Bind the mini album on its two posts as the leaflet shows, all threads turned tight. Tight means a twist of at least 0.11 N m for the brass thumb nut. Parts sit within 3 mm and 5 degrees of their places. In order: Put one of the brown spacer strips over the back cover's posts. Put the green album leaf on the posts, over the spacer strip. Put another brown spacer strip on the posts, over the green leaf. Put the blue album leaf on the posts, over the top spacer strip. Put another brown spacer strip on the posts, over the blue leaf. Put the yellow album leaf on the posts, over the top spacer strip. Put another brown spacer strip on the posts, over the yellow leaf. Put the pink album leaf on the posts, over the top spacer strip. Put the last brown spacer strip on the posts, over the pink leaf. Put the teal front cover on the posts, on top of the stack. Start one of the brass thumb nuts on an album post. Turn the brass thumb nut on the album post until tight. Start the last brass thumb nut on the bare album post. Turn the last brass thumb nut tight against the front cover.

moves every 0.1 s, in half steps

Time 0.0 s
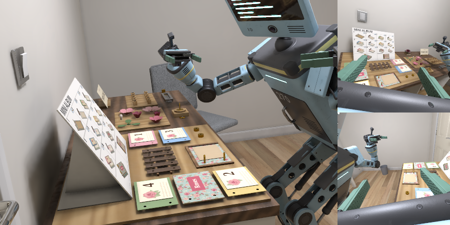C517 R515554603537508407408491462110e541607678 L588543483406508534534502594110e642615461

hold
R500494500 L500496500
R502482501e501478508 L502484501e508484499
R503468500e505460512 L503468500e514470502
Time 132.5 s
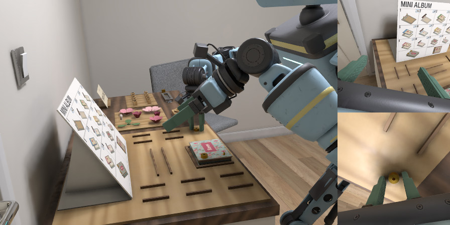C517 R519619569500600500419500559036e558562635 L498560427421557523528500596110e589576378

R500498500500500500464
hold
R500500500
hold
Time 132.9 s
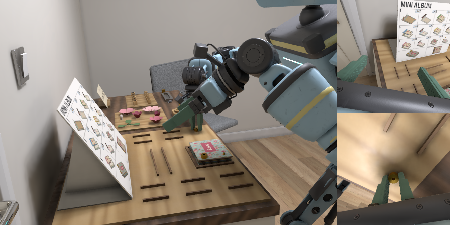C517 R519619569500600500419500559021e558561635 L498560427421557523528500596110e589576378

hold
hold
R500488500
R500472497
R501454490500498500500
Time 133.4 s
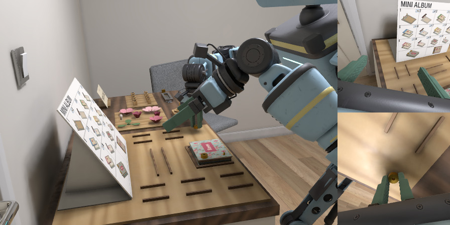C517 R519615568500600500419500559021e558560635 L498560427421557523528500596110e589576378

R505446478500492500500
R509460455500480500500
R514482431500470500500
R517496418500464500500
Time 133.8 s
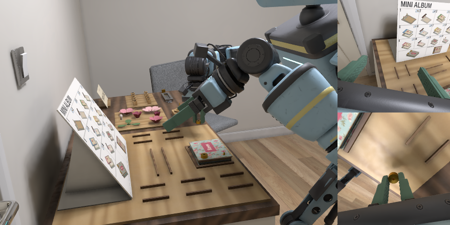C517 R521608557500600500410500544021e552559629 L498560427421557523528500596110e589576378

R518502413500462500500e452502439
R518504413500462500500
R518502413498462499500
R518502413498462499500
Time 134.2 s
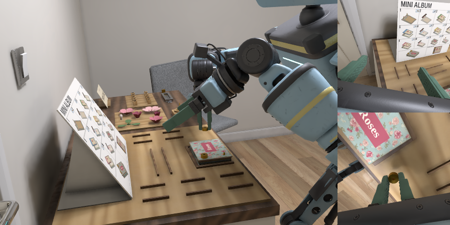C517 R525609537500600500401500516021e542560615 L498560427421557523528500596110e589576378

R518502413500464500500
R517502410500464500500
R517502410500462500500
R518502413500462500500
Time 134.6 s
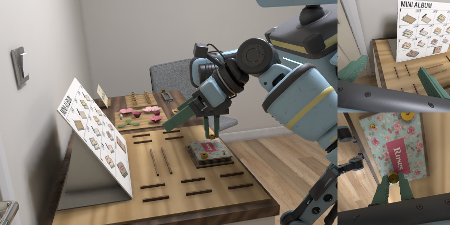C517 R529609518500600501401500488021e535561597 L498560427421557523528500596110e589576378

R518502416497464500500
R517502423497466500500
R514502433500472500500
R510500451500480500500
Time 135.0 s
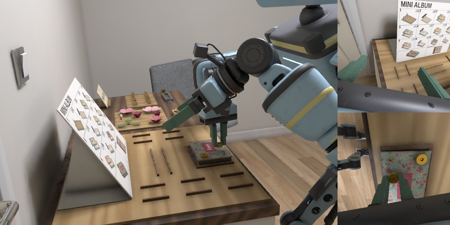C517 R533609502500600501406500465021e532561580 L498560427421557523528500596110e589576378

R507500467498486499500
R503500484498492499500
hold
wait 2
R500500500
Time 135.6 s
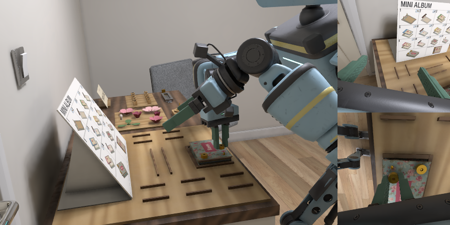C517 R533609499501600500408501460021e532561576 L498560427421557523528500596110e589576378

R502502494
R506502487
R507502482
R507502482
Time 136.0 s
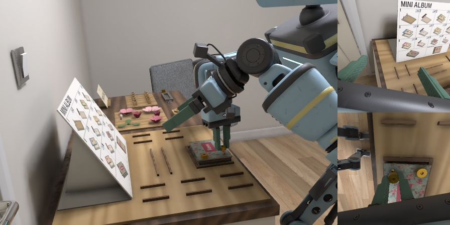C517 R534610497501600500408501460021e532561574 L498560427421557523528500596110e589576378

R505504488
R501506496
R501508498
R500508500
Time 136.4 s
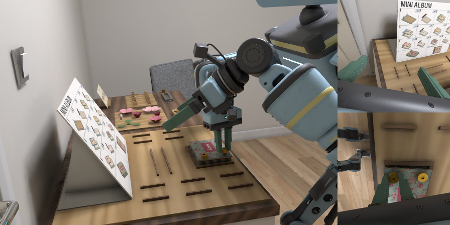C517 R535611495501600500408501460021e532562572 L498560427421557523528500596110e589576378

R500506500
hold
hold
R500504500
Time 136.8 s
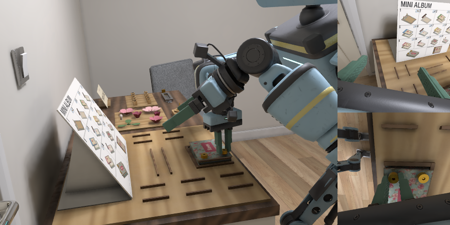C517 R535612495501600500408501460021e532562572 L498560427421557523528500596110e589576378

R500506500500508503500
R500504500500544503500
R500502500500584500500e500504500
R500500500500602500500
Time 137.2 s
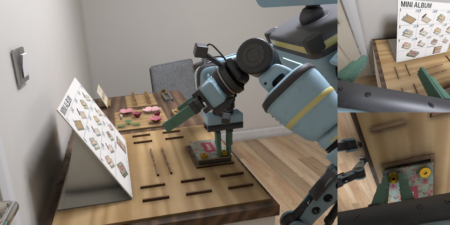C517 R535613495500600500400500492021e532563572 L498560427421557523528500596110e589576378

R500500500500604500500
R498500499500606500500
R498500499502606501500
R497500500500606503500
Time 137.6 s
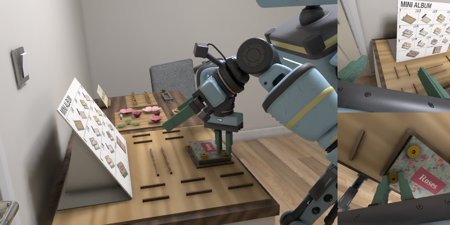C517 R535613495501600500424500565021e533567572 L498560427421557523528500596110e589576378

R497500500500606503500
R497500500502606501500e500496500
R497500500502604501500
R496500502502606501500e500500500
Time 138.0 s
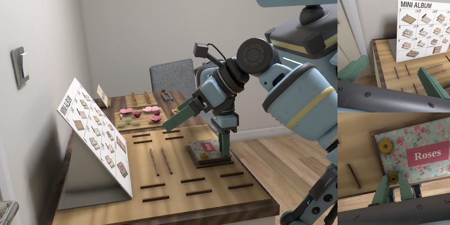C517 R535613495501600500493500600021e533568572 L498560427421557523528500596110e589576378

R497500500500606503500
R497500500500606503500e497492500
R497500500502606501500
R497500500502608501500e501502498
